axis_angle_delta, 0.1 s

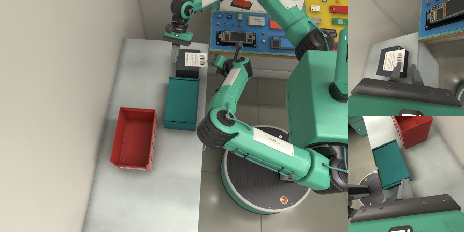R 620 -215 177, 12 57 -81, 98 -22 -1, 0. L 451 -266 98, 52 -56 -65, -77 2 -63, 26. Base. Camera 526 465 1151, 6 -39 -92, -99 -10 -3

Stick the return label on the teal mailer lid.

right position: 0.0 0.0 0.0
left position: 0.0 -2.2 -0.6; rotation: -0.30 -0.85 0.44 5.9
base: 0.0 0.0 0.0
